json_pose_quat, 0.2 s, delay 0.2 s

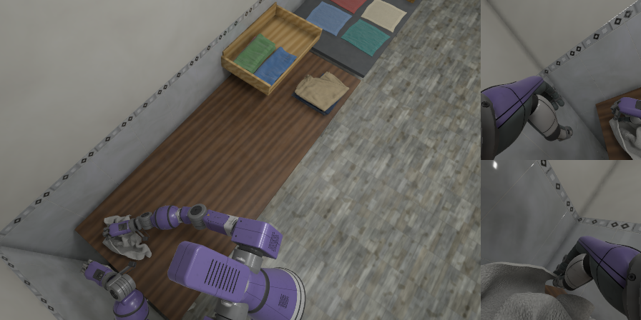R 765 2 75, 61 42 -67, 55 39 74, 0, tips 15 35 125, 22 50 125, 4 51 126, -12 51 122. L 635 124 312, 41 -2 -91, -91 4 -41, 44, tips 15 -17 124, 21 -76 125, 4 -76 125, -12 -77 122. Base. Camera 82 20 1583, 11 -39 -91, -95 -32 2
{"right": {"position": [0.765, 0.002, 0.075], "rotation": [0.190, 0.421, 0.810, 0.361], "gripper": 0.000, "thumb": [0.015, 0.035, 0.125], "index": [0.022, 0.050, 0.125], "middle": [0.004, 0.051, 0.126], "ring": [-0.012, 0.051, 0.122]}, "left": {"position": [0.635, 0.124, 0.312], "rotation": [0.144, -0.677, 0.706, -0.151], "gripper": 0.044, "thumb": [0.015, -0.017, 0.124], "index": [0.021, -0.076, 0.125], "middle": [0.004, -0.076, 0.125], "ring": [-0.012, -0.077, 0.122]}, "base": [0.000, 0.000, 0.000]}

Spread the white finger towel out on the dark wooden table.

{"right": {"position": [0.765, 0.003, 0.076], "thumb": [0.019, 0.070, 0.110], "index": [0.018, 0.030, 0.116], "middle": [0.005, 0.040, 0.120], "ring": [-0.012, 0.047, 0.122]}, "left": {"gripper": 0.045, "middle": [0.004, -0.077, 0.126], "ring": [-0.012, -0.076, 0.122]}}
